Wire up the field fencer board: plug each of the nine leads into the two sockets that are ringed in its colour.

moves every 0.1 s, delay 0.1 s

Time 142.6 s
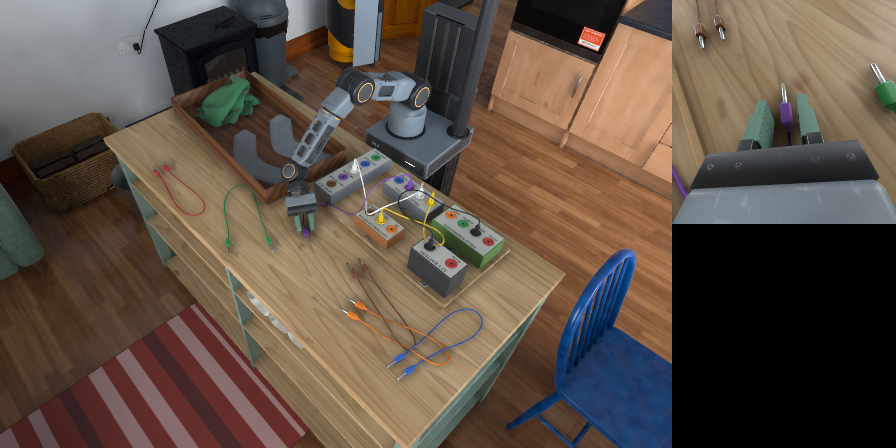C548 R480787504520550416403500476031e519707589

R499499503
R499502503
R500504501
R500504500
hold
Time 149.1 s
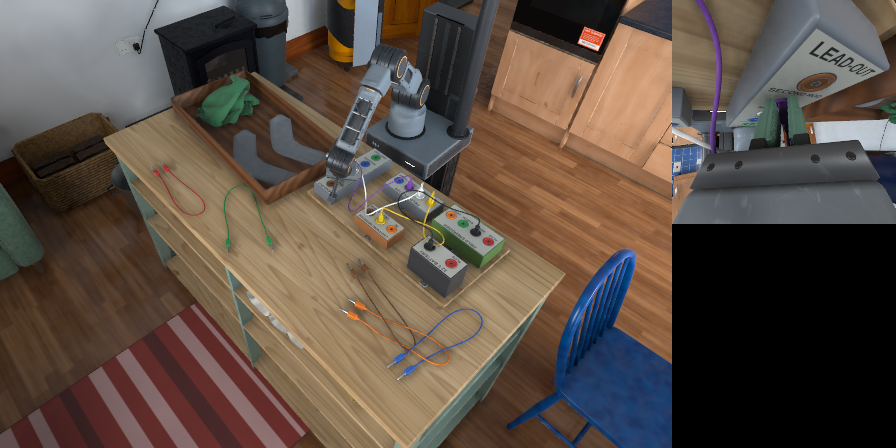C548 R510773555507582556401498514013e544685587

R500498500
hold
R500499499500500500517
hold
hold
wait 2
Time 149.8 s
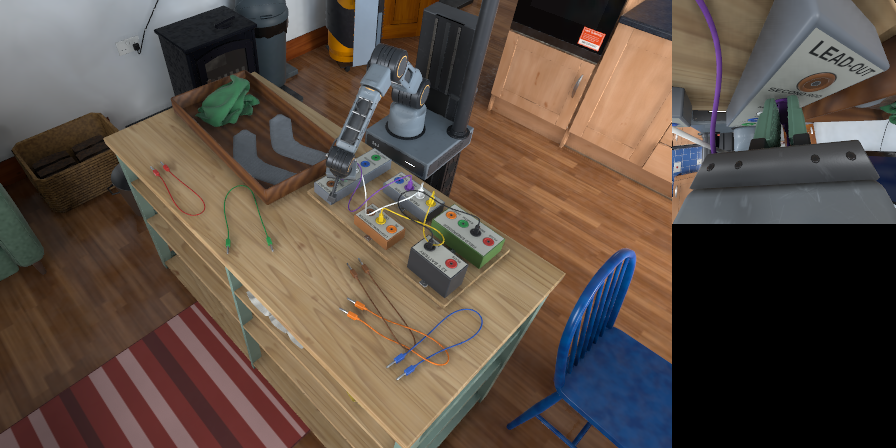C548 R510773555507583556401499514015e544685588

hold
hold
hold
R497480491498500500504
R492462480495499500500
R482469472487497501500
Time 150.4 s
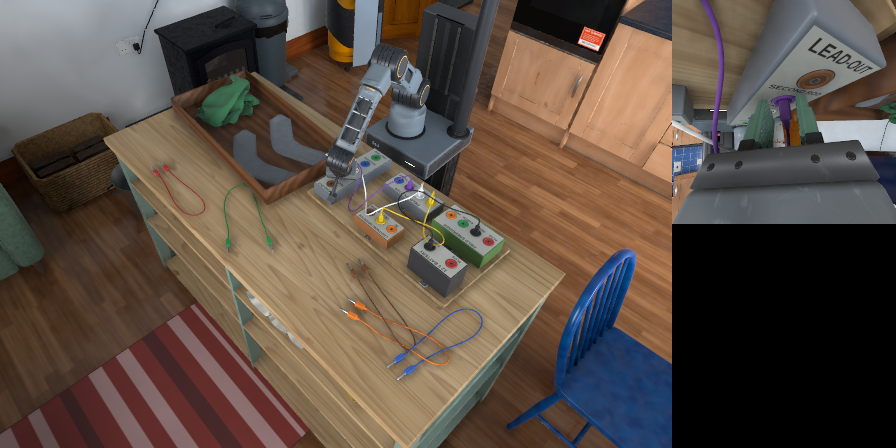C548 R509770553507583555401499514030e544685588

R472487467479496502500
R466500466475495502500
R464506465472495502500
R464508465472495502500
R464507466472495502500
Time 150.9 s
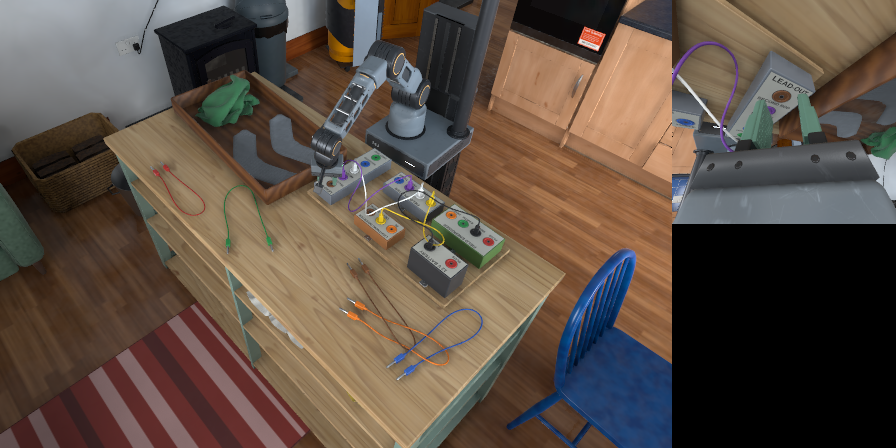C548 R495763536502598521400500507034e541684590

R464507466472495502500
R464507466471495502500
R464507466472495503500
R464505466472495503500
R465505466472495502500
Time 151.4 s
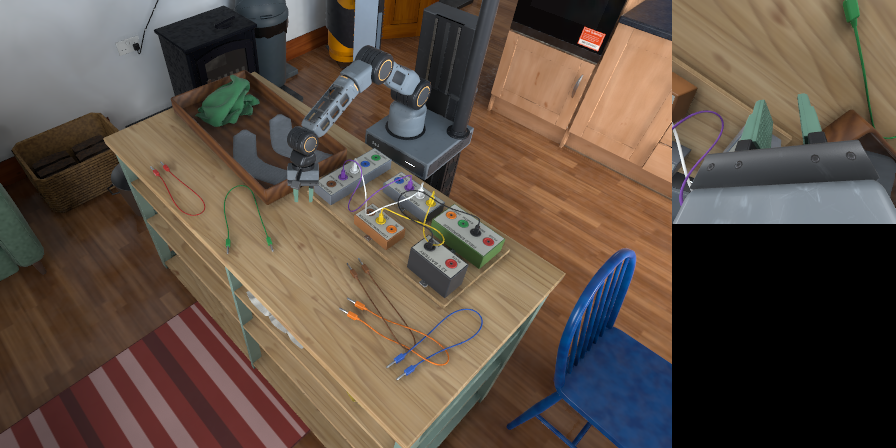C548 R476766518499596470400498498034e531690591

R464505467471495502500
R464504467471495503500
R465505468472495503500
R471510474477496502500
R479516482483497501500
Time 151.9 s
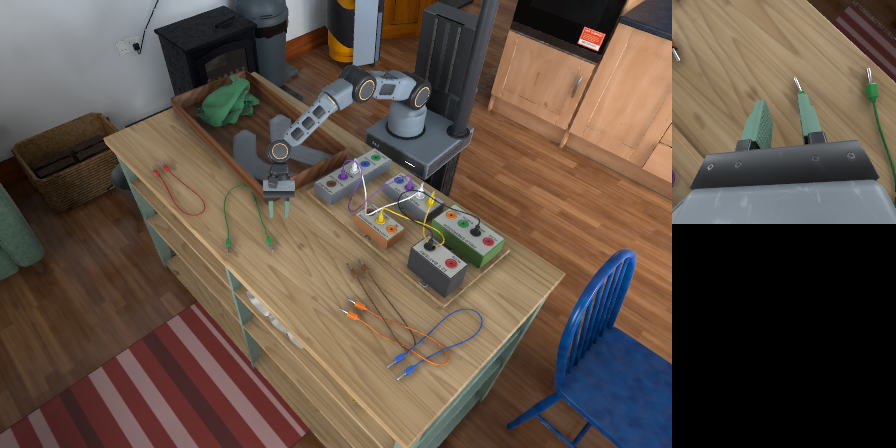C548 R458768500501569428401491491034e519708589

R488514489489498501500
R493509494494499500500
R496503497497500500500
R498502499
R499501499
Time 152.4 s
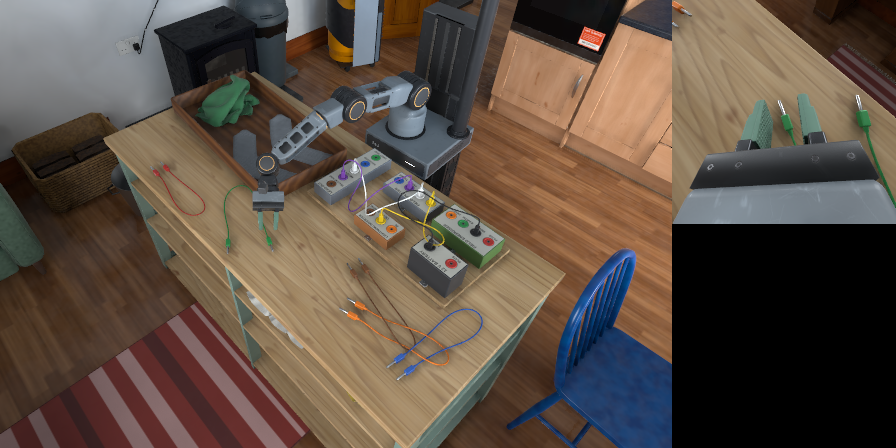C548 R451773494503555416401488489034e513723587

hold
R500501500
hold
R500502500500500500491
R501514499
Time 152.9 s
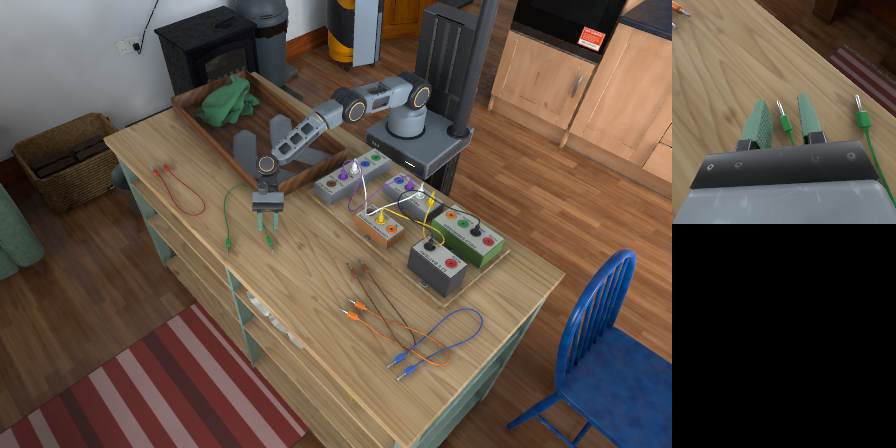C548 R451774494502554416401488489034e513724587

R501527499500499500500
R501528499
R500520499
R500513500
R500509500
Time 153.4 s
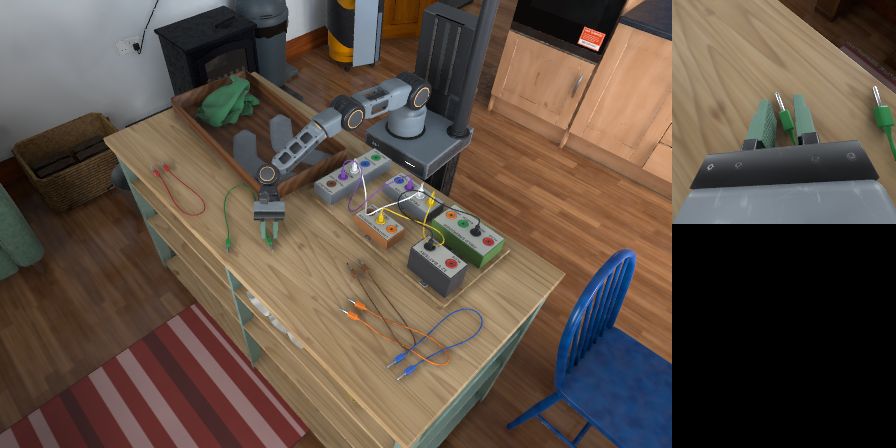C548 R451784493503554416401488488025e512731586

hold
hold
R500500500500500500475
hold
hold
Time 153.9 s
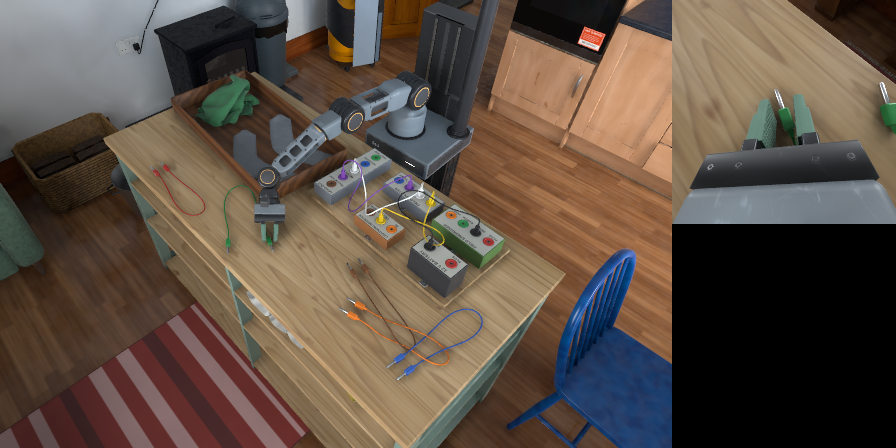C548 R451787493503554416401488488024e512733586

hold
hold
hold
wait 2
R506485497500499499500
R513473493500499497500
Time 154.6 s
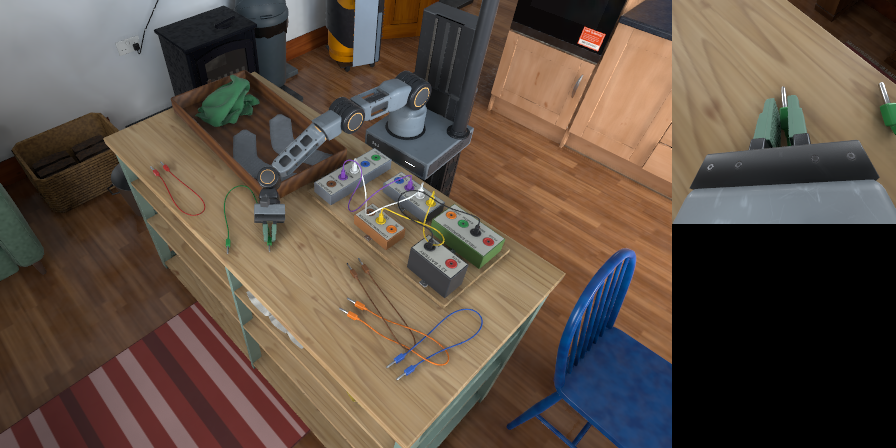C548 R451786493503554416401488488013e512733586

R522476488501499494500
R529493484501499492500
R527512484501499493500
R519524488500499496500
R509520494500499498500
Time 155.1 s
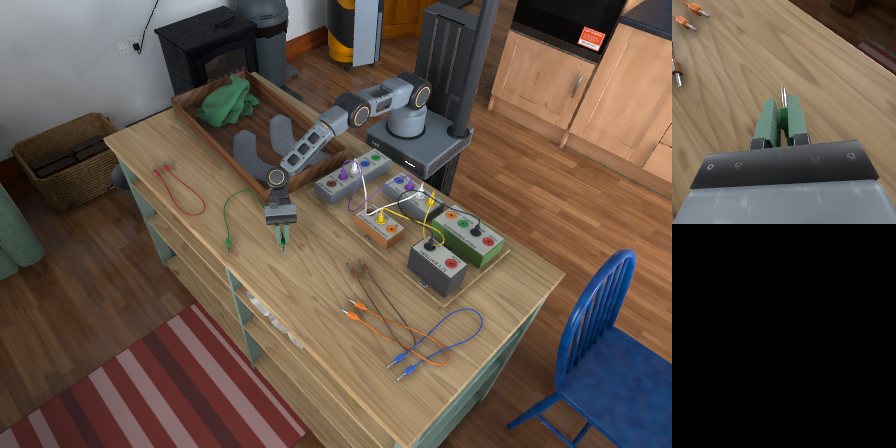C548 R464782486511555417401499486013e517725583

R503510499500500499510
R501502501500500500507
R500500500
hold
R500500501
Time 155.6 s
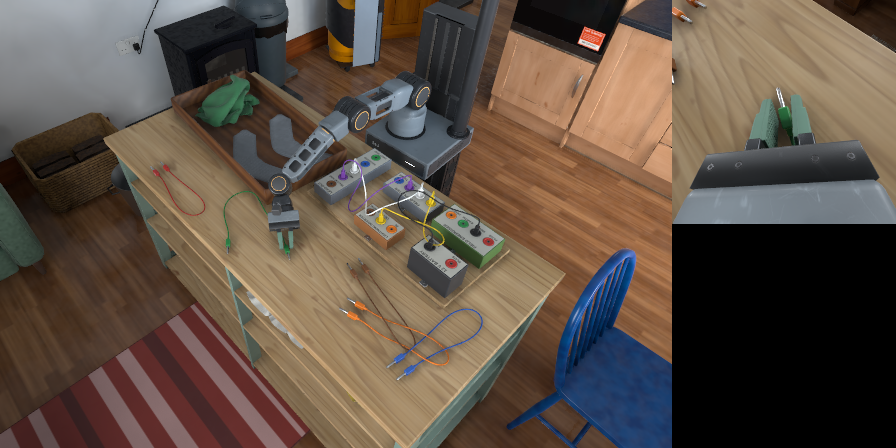C548 R465786485512555417401500486020e517729582

R500500504497500499500
R499499506495500499500
R498499505
R499499503498500500500
R500500501
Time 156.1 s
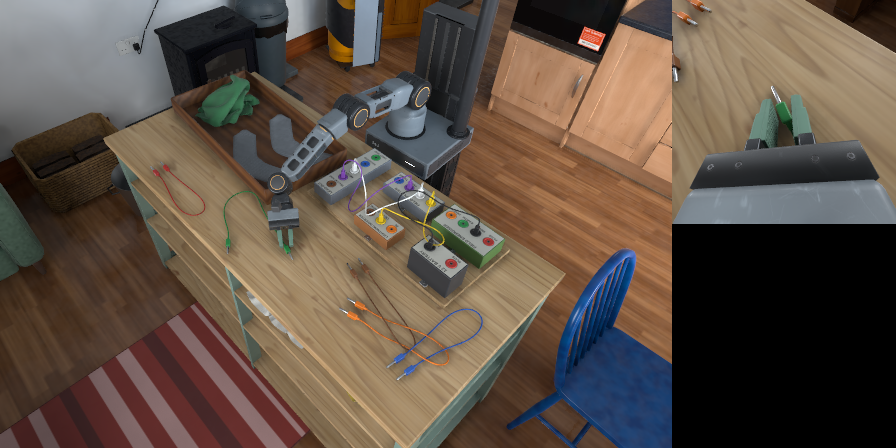C548 R465786487512551415401500486020e516727583

hold
hold
R501500499500494500500
R502501499500489500500
R501504500500492500500
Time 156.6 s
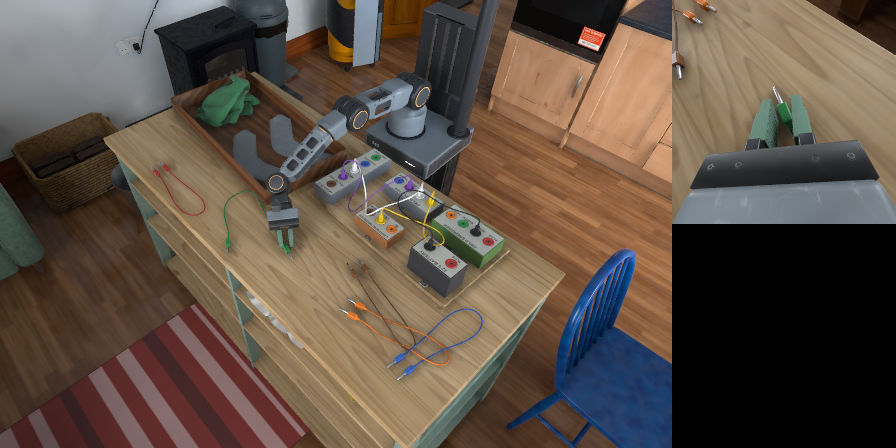C548 R465786487517550415402500480020e516729583

R501505500
R501503500
hold
hold
R500502500501500500480
hold
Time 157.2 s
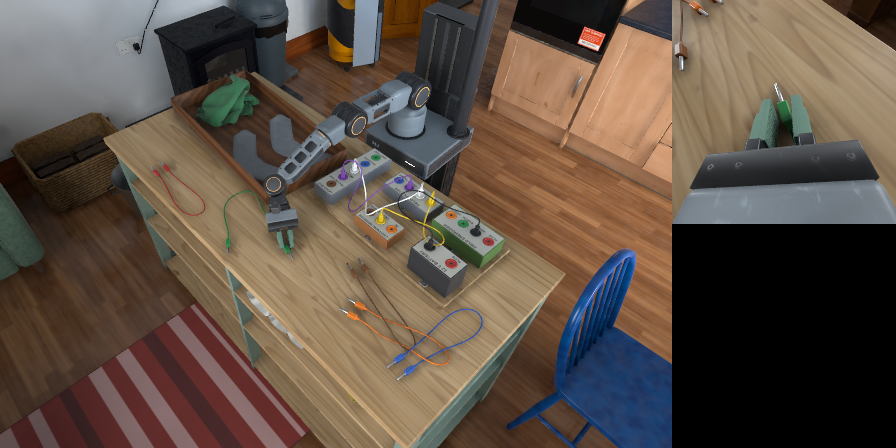C548 R465787487521550416403500476020e515735583

hold
hold
hold
hold
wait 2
R501479499500500501500
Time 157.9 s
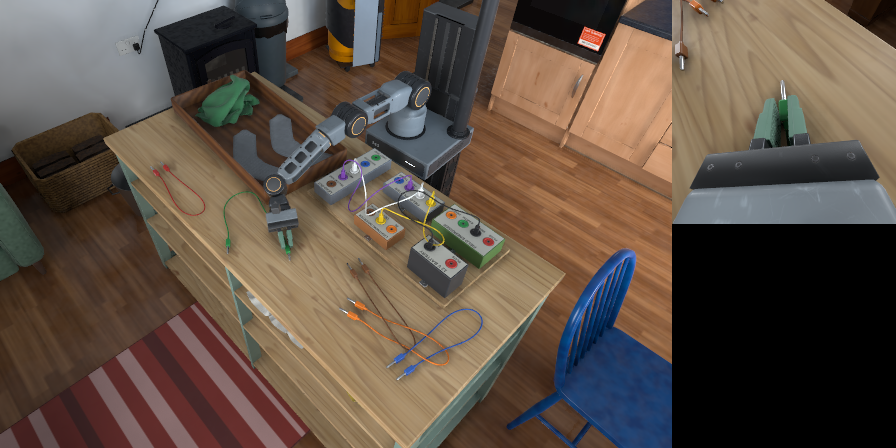C548 R466787487521550416403500475013e515735583

R506457499500499502500
R519449500502495505500
R531461500506490508500
R541471499510485511500
R549482499512483513500
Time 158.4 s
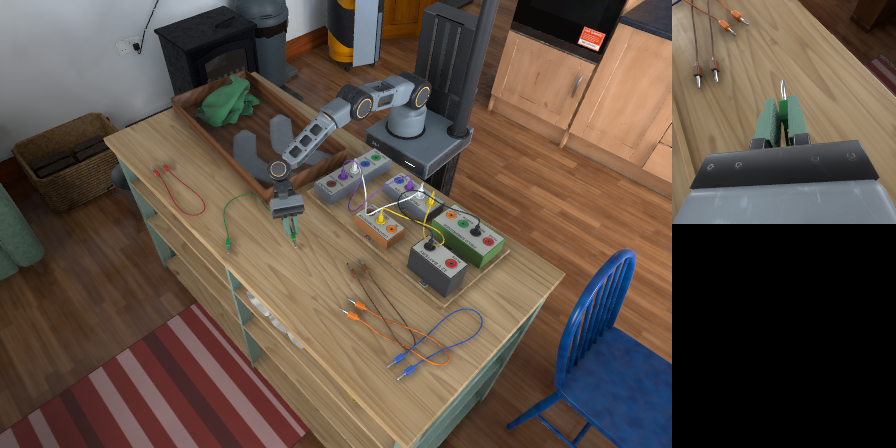C548 R473769487523555420405494468013e519716583

R549487499513482515500
R545490500512481516500
R539491501511481517500
R536492501511482517500
R535492500510482518500
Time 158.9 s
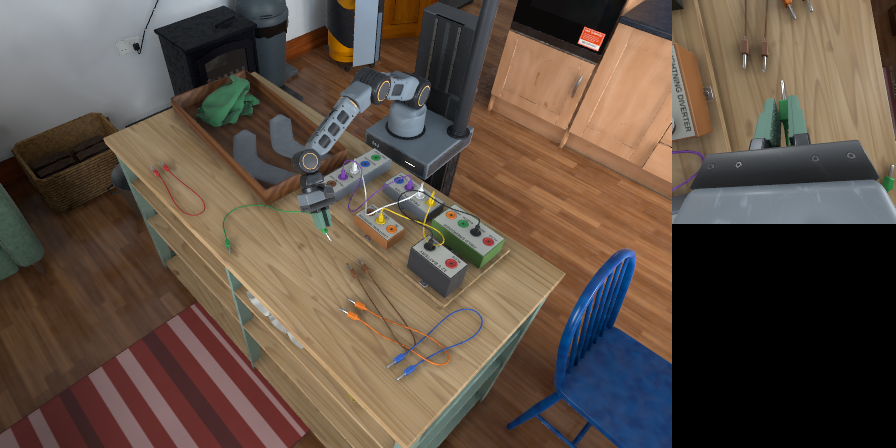C548 R497762487528577443425480437013e532701581

R534492500509482518500
R533492500509481518500
R532492500509481519500
R531492500508482519500
R531492500507482519500
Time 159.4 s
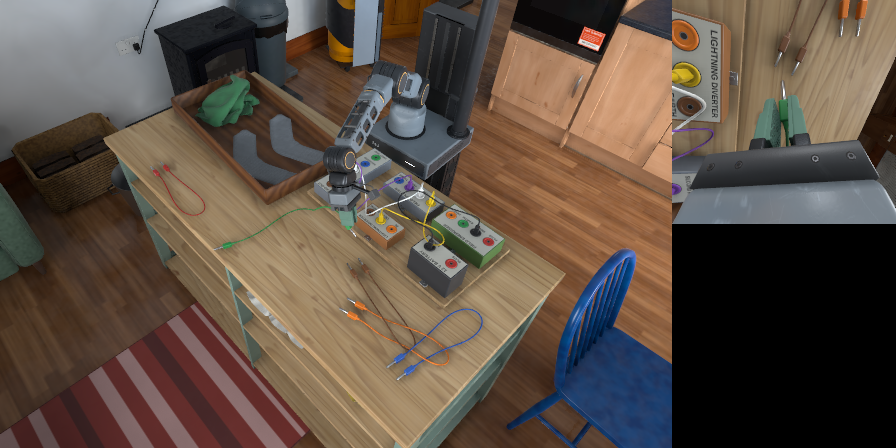C548 R515758487514593465460473412013e545694579

R531491499507482518500
R532491499507482518500
R532491499507482519500
R533490499506481519500
R535489498505481518500
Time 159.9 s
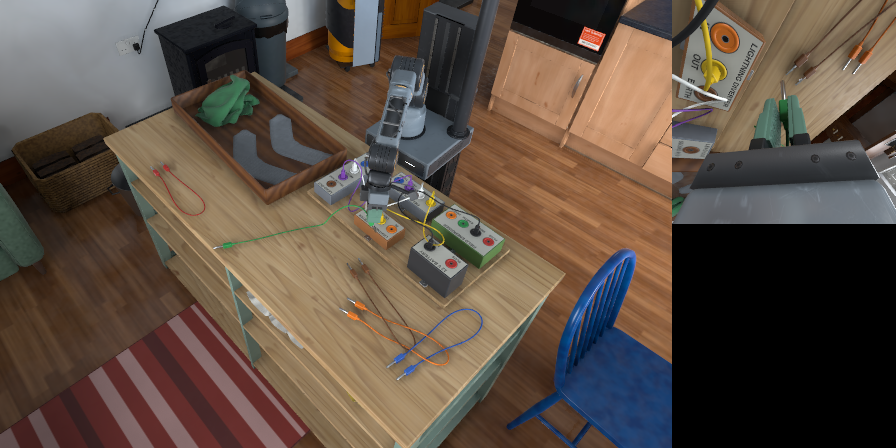C548 R532753487489597478501478402013e558689578

R537489498505481518500
R540488497504480518500
R544487497503480517500
R548486498503481514500
R551487500502481511500
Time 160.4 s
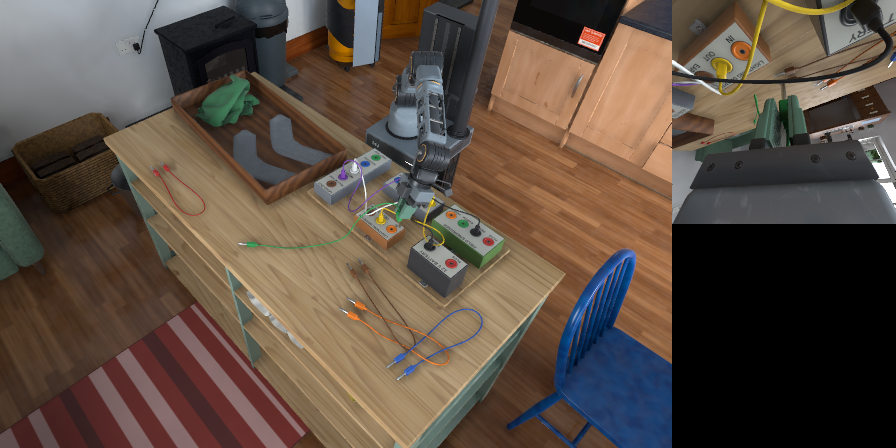C548 R553747485465591477542494409013e572685580

R552492506501480507500
R550495512501479503500
R544499516500477501500
R537502517499475499500
R534503518497473498500
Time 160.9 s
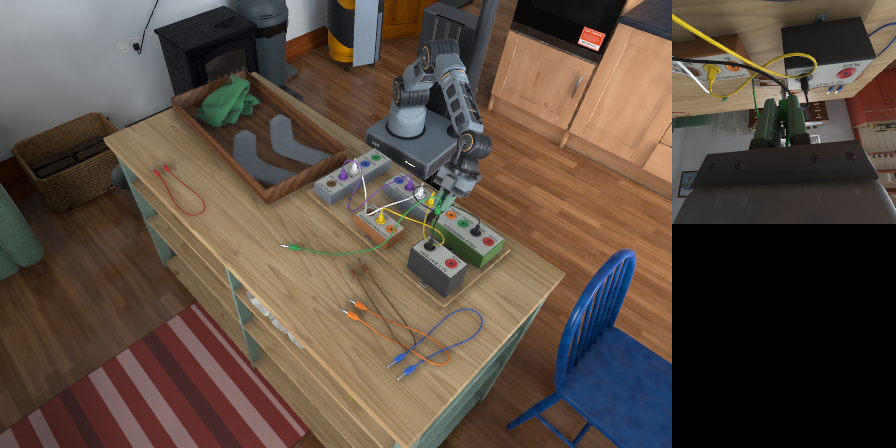C548 R580743489465587465573502432013e582678588

R533503517496473498500
R533507517495473499500
R533512518496475500500
R526522515500482500500
R517530511504490501500
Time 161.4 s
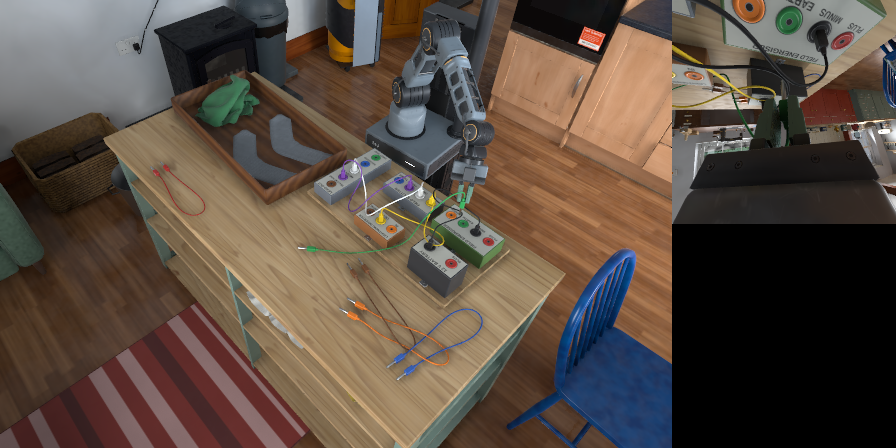C548 R598747499489584447597498476013e583671601

R509527506504496501500
R505516504503498501500
R503507502
R501503500
hold
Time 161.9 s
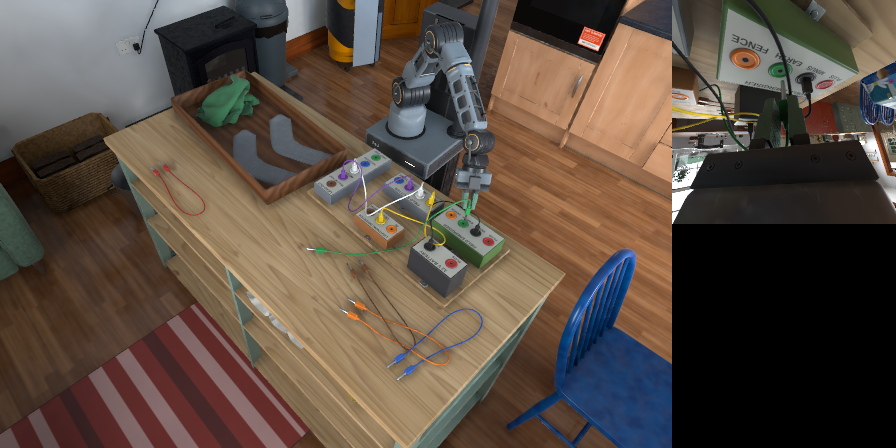C548 R603757502493587450599500486013e585672598

hold
hold
R500504500500500501500
R500508500499500502500
R500509500
R500508500
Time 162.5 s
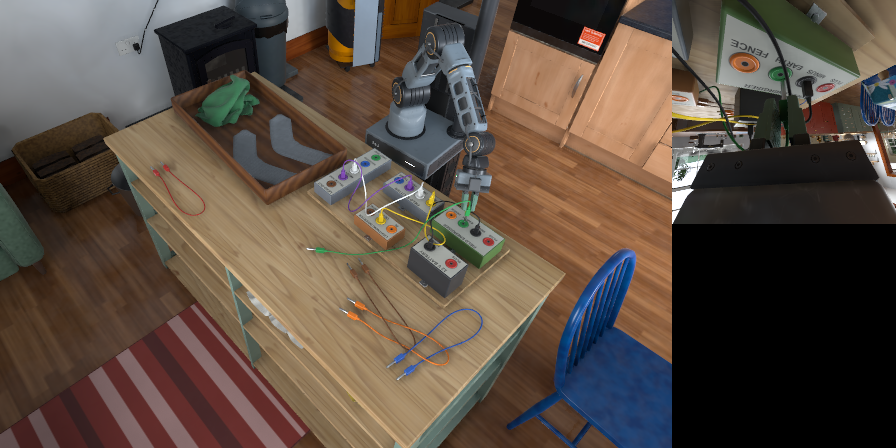C548 R603759502491586450599502486013e585673597

R499509500
R500511500
hold
R500504500
hold
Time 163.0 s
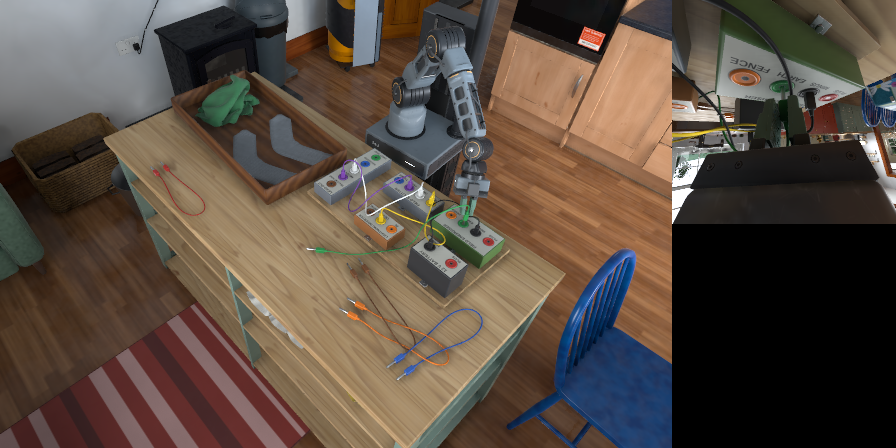C548 R603764502491586450599502485013e586674595

hold
R500512500
R500523500
R501525500
R501523500
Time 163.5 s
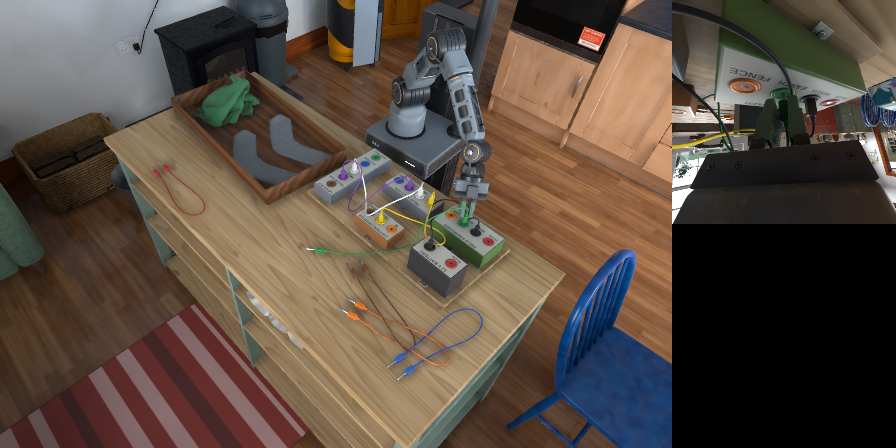C548 R603767502491585449599502485013e587675594

R502516500502499500500
R502515500
R502510500
R502505501
R502504501
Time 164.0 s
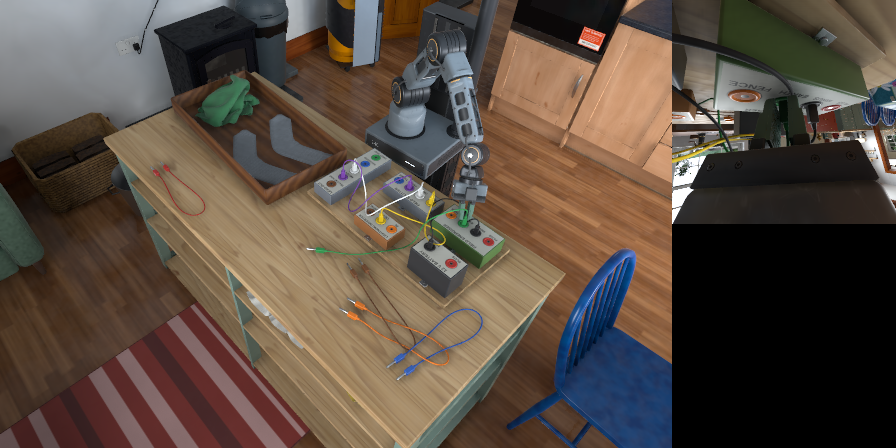C548 R603769502491585448599502485013e587676593

hold
hold
R502501500
R502498500
hold
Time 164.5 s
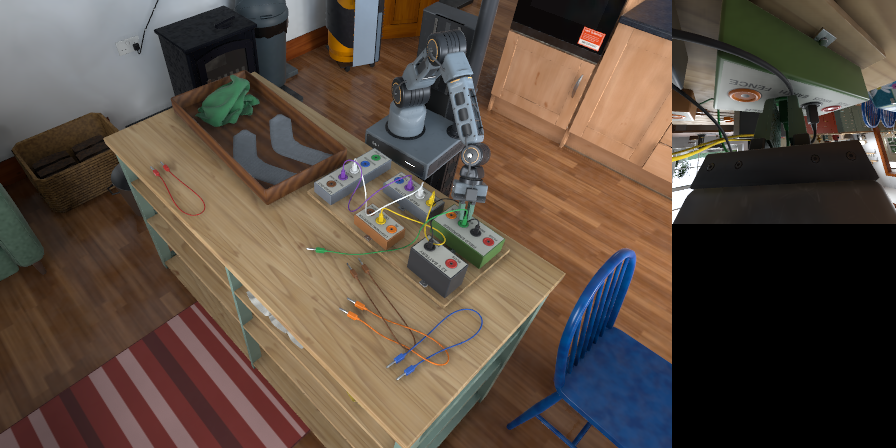C548 R603769502491586449599502486013e587676593

R502499500500500500517
R501499500
hold
hold
hold
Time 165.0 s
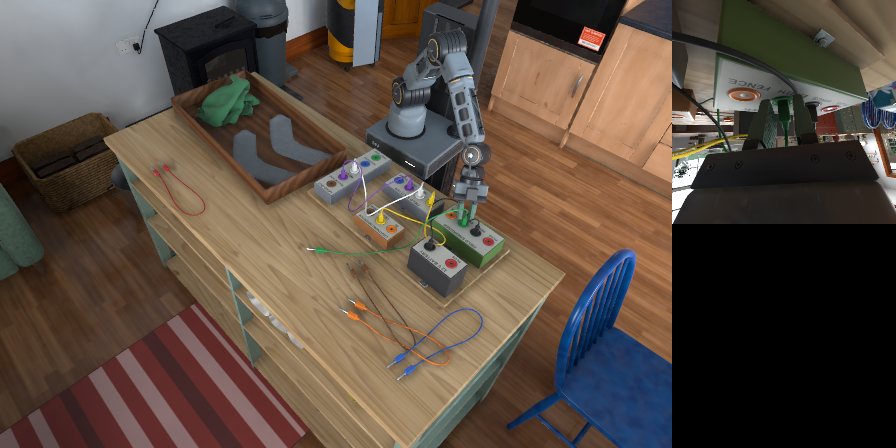C548 R603769502491586449599502485028e587676593

hold
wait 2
R498478507501499501504
R493458513503497502500
R478457510508492506500
R461471501514487510500
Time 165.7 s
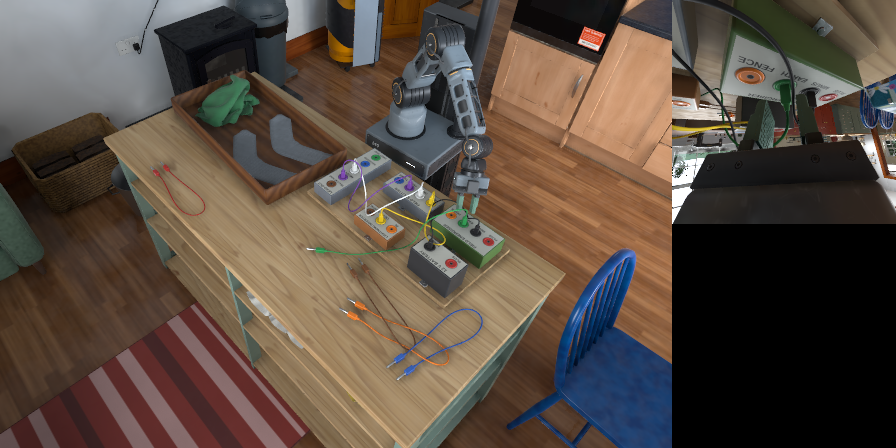C548 R602760505491586451599504488030e585672599

R451482494517484513500
R446487492518482514500
R444490491519481515500
R444493490519482515500
R443496491518482515500
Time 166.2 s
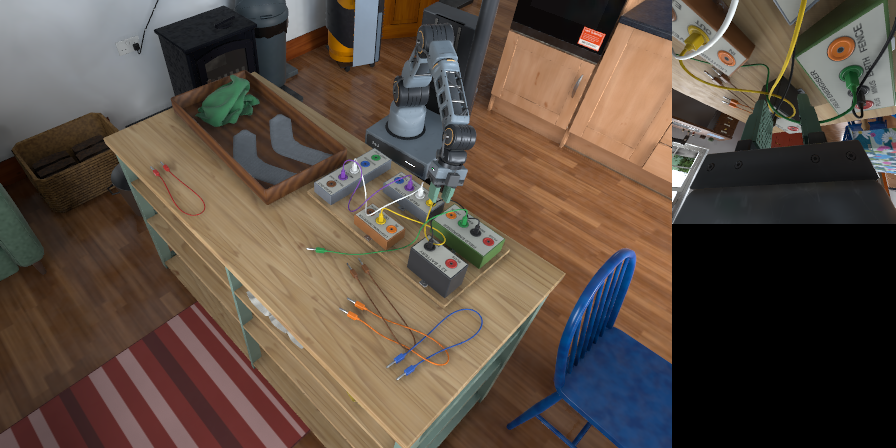C548 R577749503481595474595524522034e577673595

R442499491519481515500
R443502490519481516500
R444505490518482516500
R443510490518482515500
R443513489518482515500
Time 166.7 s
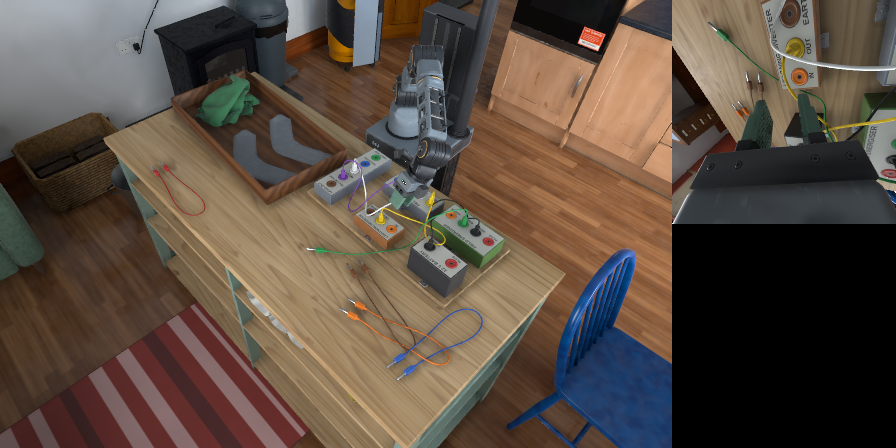C548 R546749498461592497572533561034e570683582

R444516489518482515500
R446518489517482515500
R448520489516482514500
R448523489516482514500
R449524488516483514500
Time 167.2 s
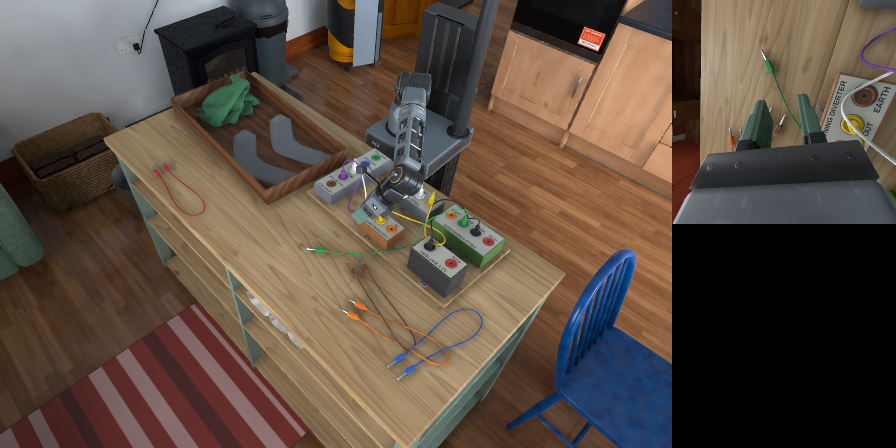C548 R517757492438578509539521589034e562699569

R452525488516484514500
R462527490512487511500
R473527493508490508500
R483521495505493505500
R491513497503496503500
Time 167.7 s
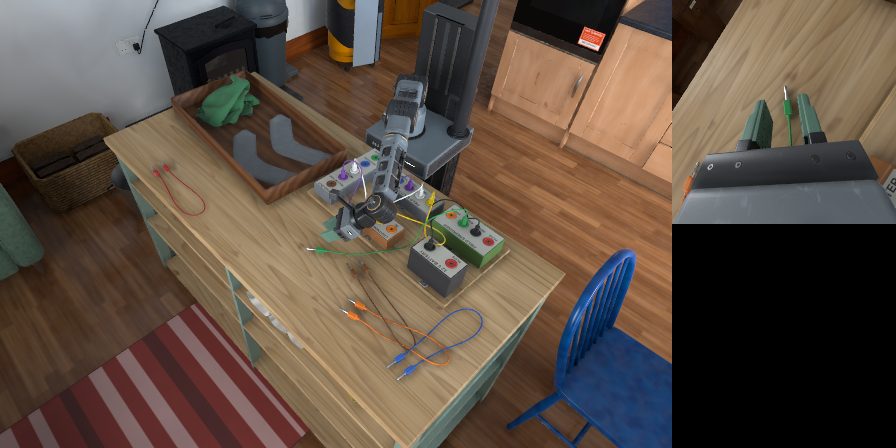C548 R494771488421561509513502599034e554718563

R496506498
R499503499500499501500
hold
R500500500
hold
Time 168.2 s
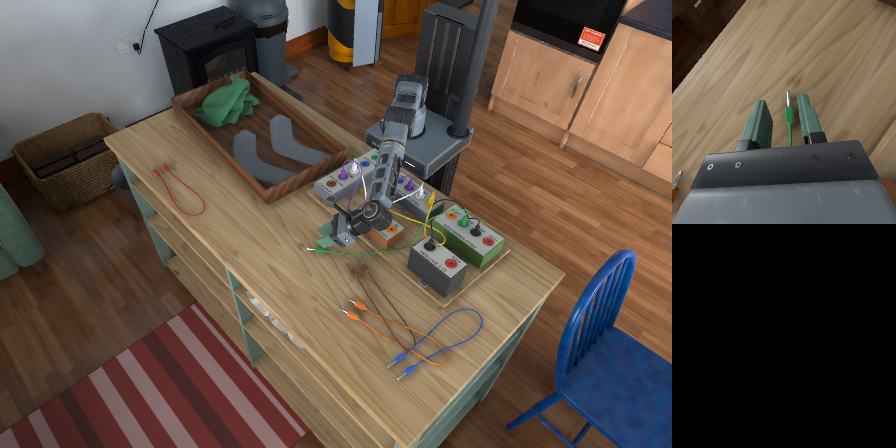C548 R492775487419559507509500600034e553722562

hold
R500514500500504500500
R500528500500508500500
R500530500500506500500
R501521500
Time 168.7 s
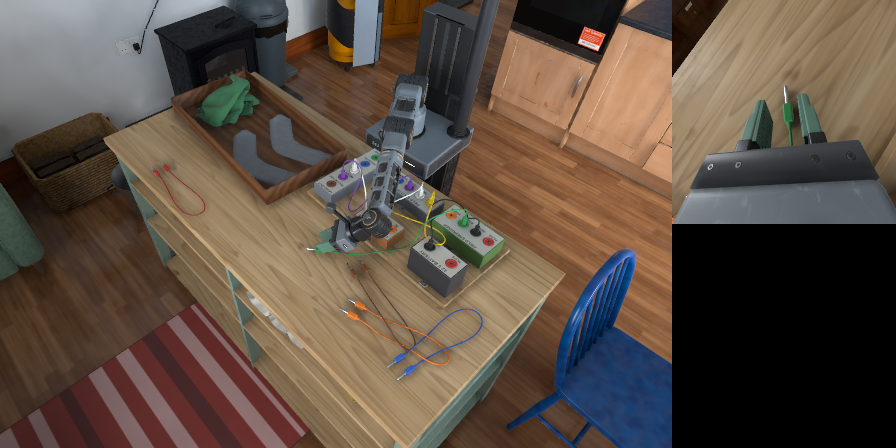C548 R492782487420559513516500599034e553731560

R500513501500500500500
R500510500
R500505500
hold
R500501500
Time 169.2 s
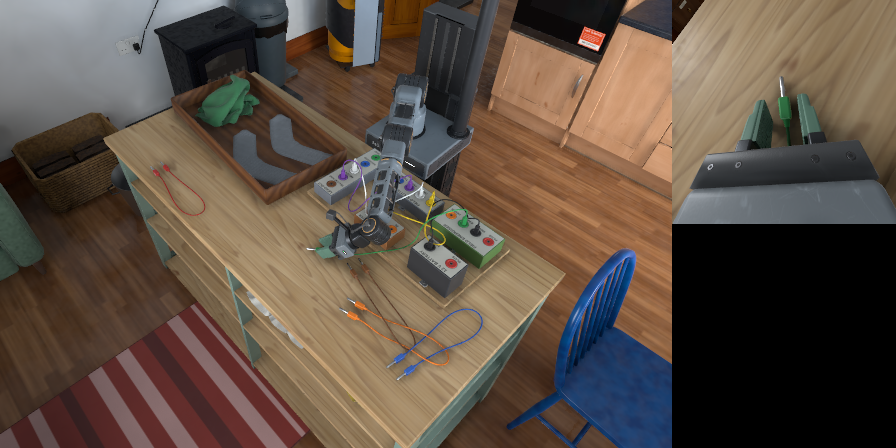C548 R492788487420559513516500599034e553738560

R500501500500500500466
hold
hold
hold
hold
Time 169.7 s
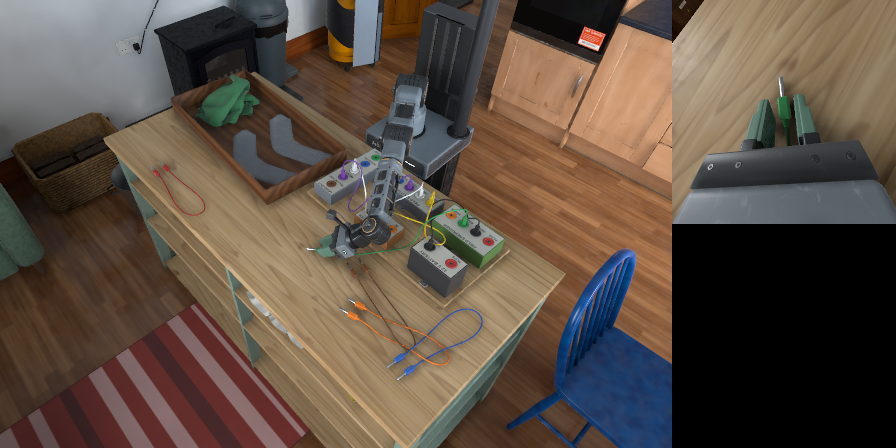C548 R492788487420558513516500599022e553738560

hold
hold
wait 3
R500478502500500498500
R502457505499500497500
R506449515498501493500
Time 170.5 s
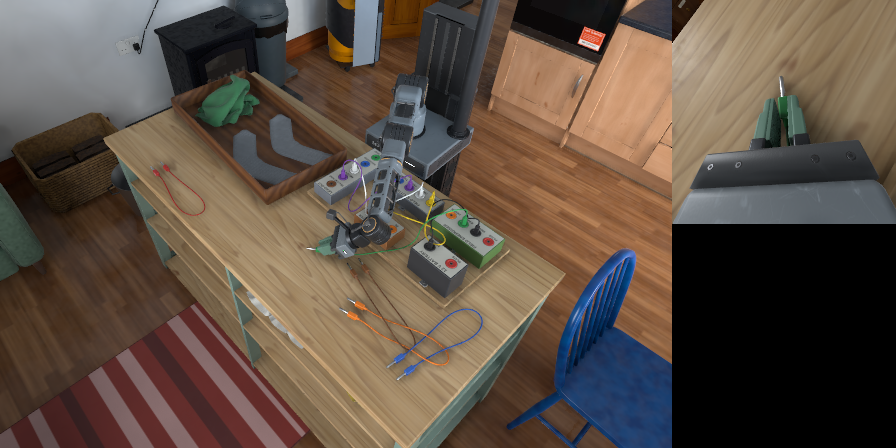C548 R492785487420559514516499599013e553734560

R511458526498502489500
R515464535496502485500
R519470541495502482500
R521473544496502480500
R520474544496502480500
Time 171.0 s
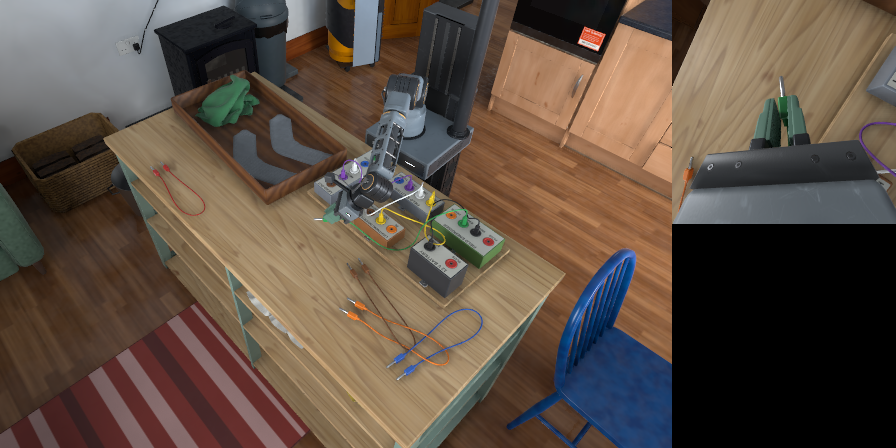C548 R498763501435575510518502598013e554697573

R520474543496502481500
R521473544496502481500
R521473544496501480500
R521474544496501479500
R521476545495502479500
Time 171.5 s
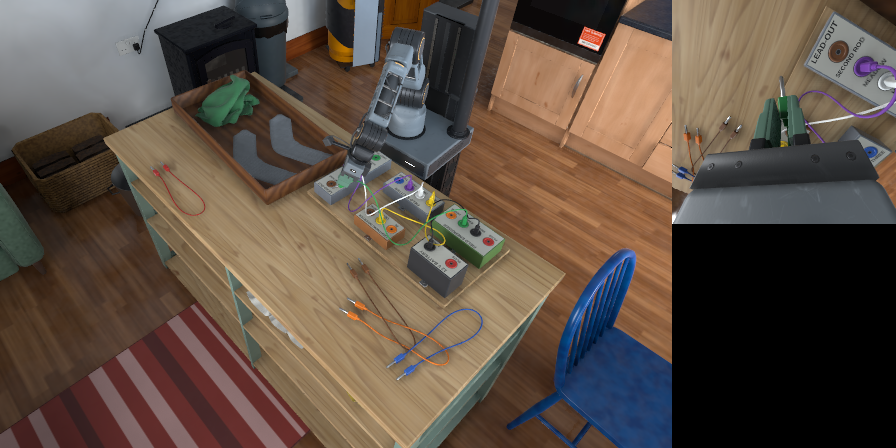C548 R509749525466594505522503598013e557674597

R522479546495502479500
R523484547496502478500
R524489549496502477500
R525495550495501477500
R525500551494501477500
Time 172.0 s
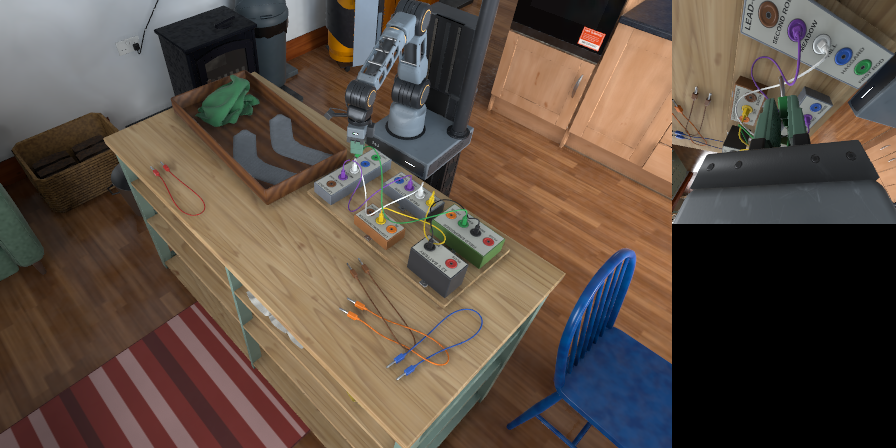C548 R522739550504600496527503596013e563664620

R524506550495502477500
R523512547496501478500
R521521543496501480500
R518530538496501482500
R512536526497501488500
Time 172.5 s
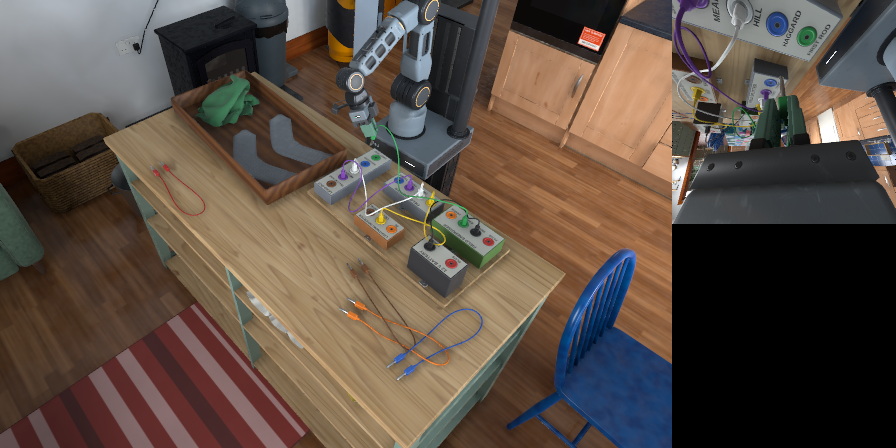C548 R534744576542590486530501595013e570662634

R506538514499500494500
R502529506500500497500
R501517503
R500508502
R500503500
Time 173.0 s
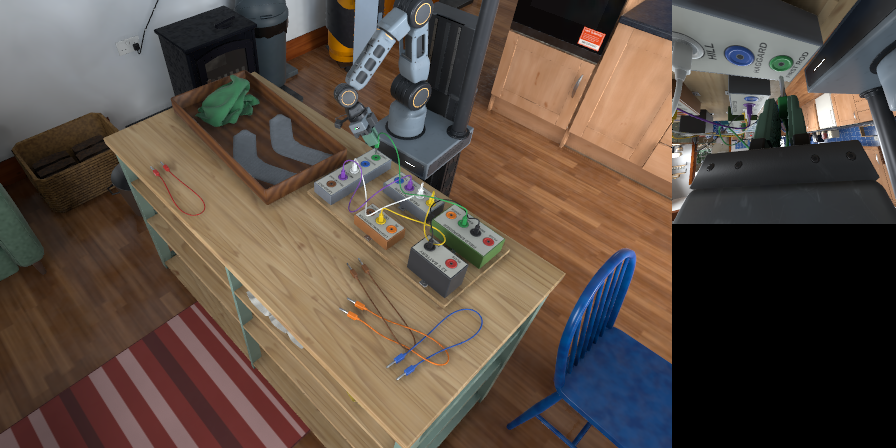C548 R538760584553583482531500595013e564662629

hold
R500500500
hold
hold
R501503500499500498500
R501507501499500496500
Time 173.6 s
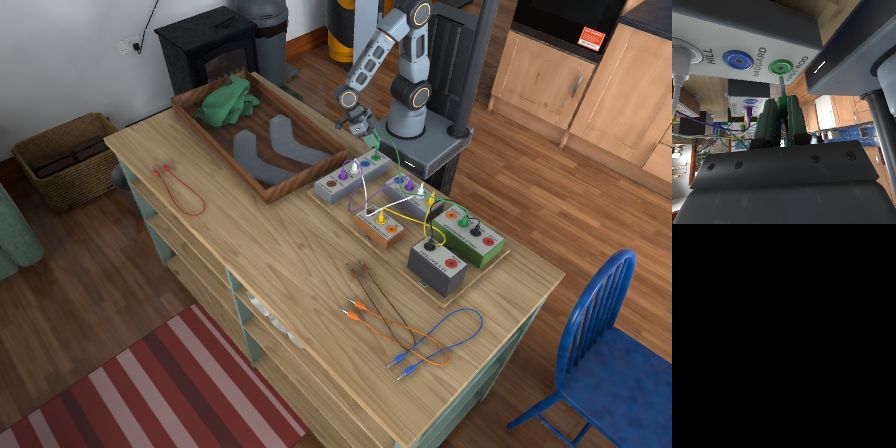C548 R538760584553583482531500595013e563662629

R501508501
R500507500
R500509500
R500511500
R500507500
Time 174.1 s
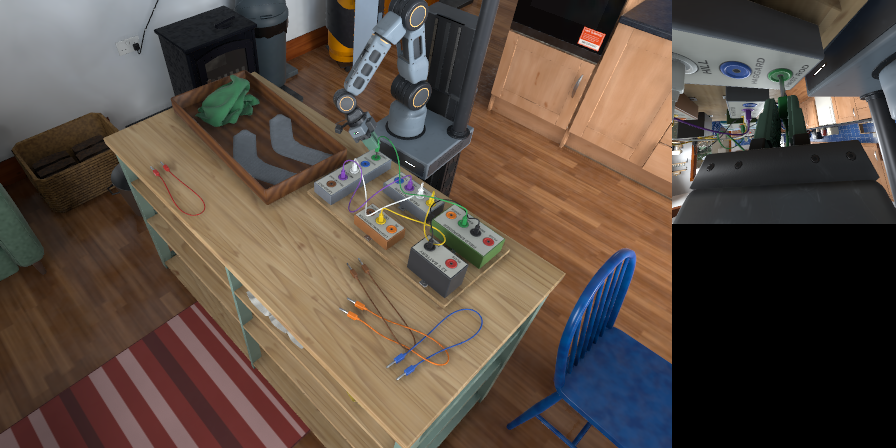C548 R538765584556581482531500595013e559663626

hold
hold
R500512500
R500523500
R500524500
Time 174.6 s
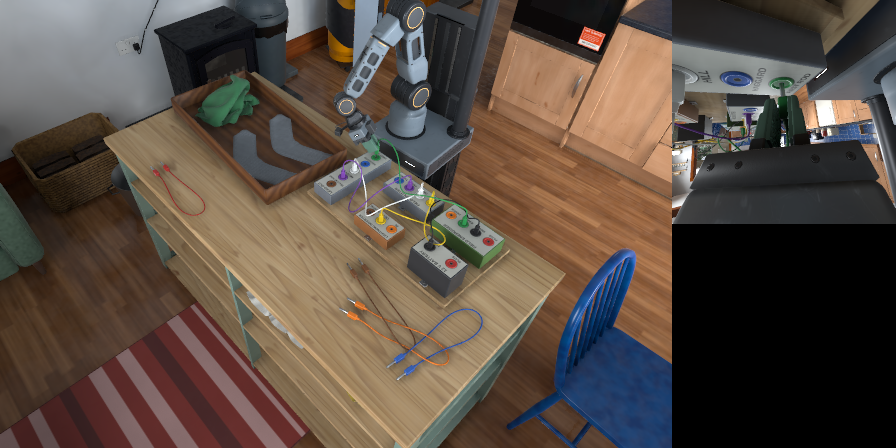C548 R538768584556581481531500595013e557664625

R501521501
R501515501
R501512501
R501504500
R501499500
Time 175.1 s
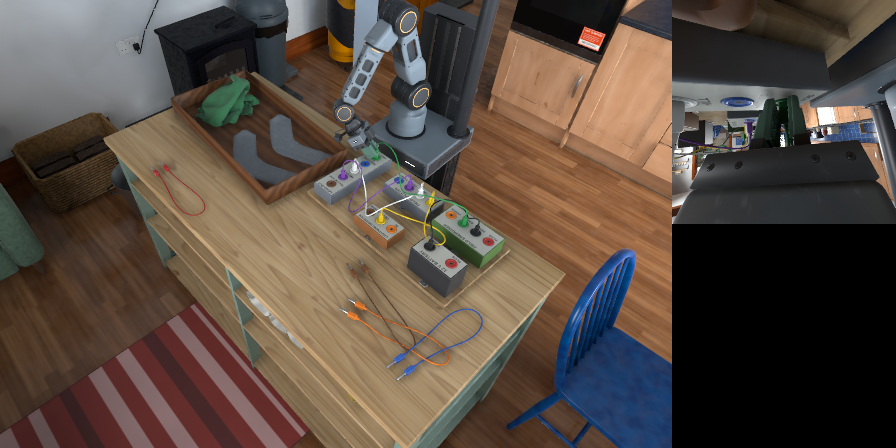C548 R538773584557580481532500595013e552665622

R501498500
hold
R501498501
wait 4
R501498500
R501499500500499500517
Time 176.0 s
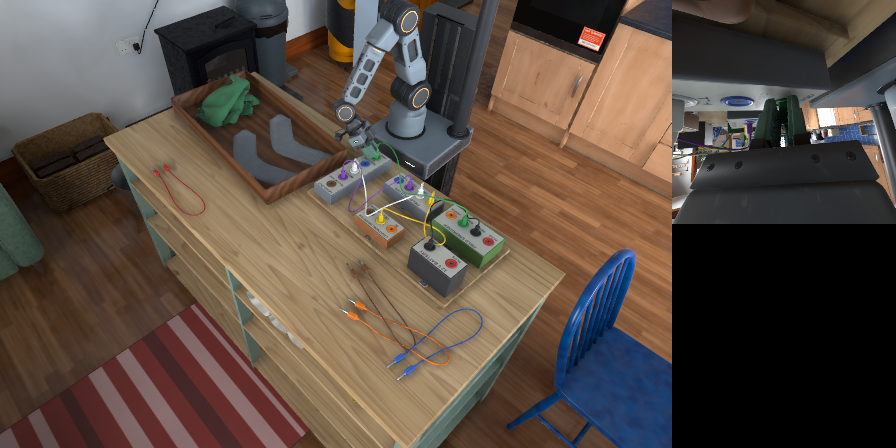C548 R538773584556581482532500595013e553665622

hold
hold
hold
hold
hold
hold
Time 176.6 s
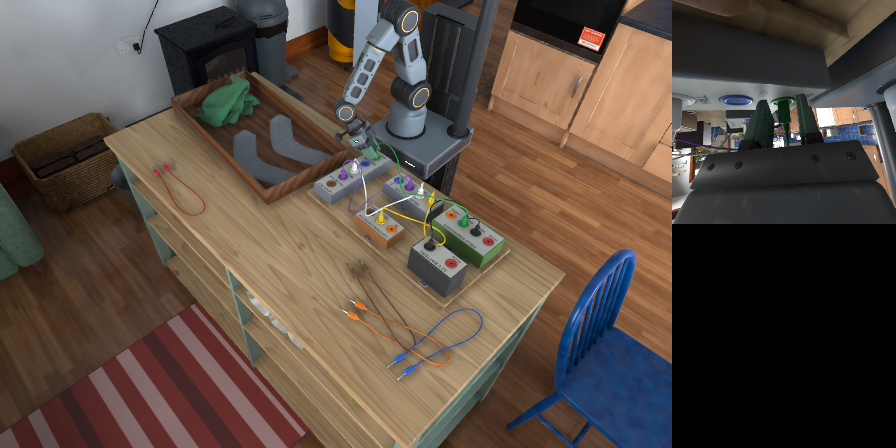C548 R538773584556581482531500595030e553665622

hold
R491479500500502502504
R481458499500504504500
R476451495499508507500
R473457488500513508500
R473467484505522506500
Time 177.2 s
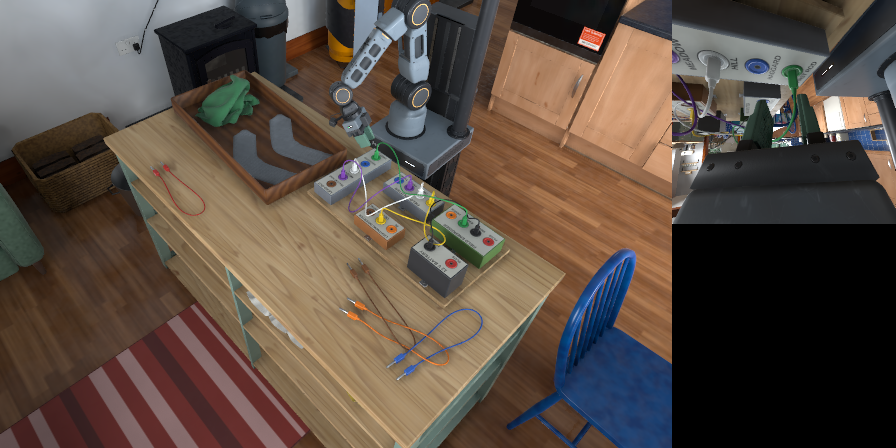C548 R530757582548585477539503592034e562663629

R475478483509532502500
R476486481510538499500
R478490481509539497500
R480494482508539495500
R482496483508540493500
